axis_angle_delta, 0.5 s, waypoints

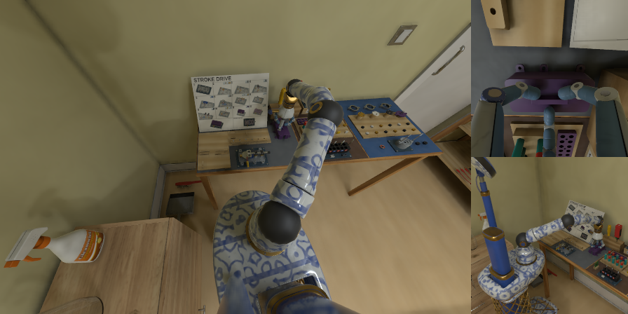R 587 -298 33, 0 1 -100, 79 -61 -1, 32, tips 0 -24 133, 21 12 133, -21 11 133. Base. Head -14 57. Camera 8 134 727, 52 -13 -84, -25 -97 0

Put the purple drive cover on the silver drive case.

position: 0.0 0.0 -0.6; rotation: -0.69 -0.73 0.03 0.3; gripper: 2.1; thumb: 0.0 0.4 0.0; index: -0.6 -0.3 0.0; middle: 0.6 -0.3 0.0
base: 0.0 0.0 0.0
head: -0.1 0.0
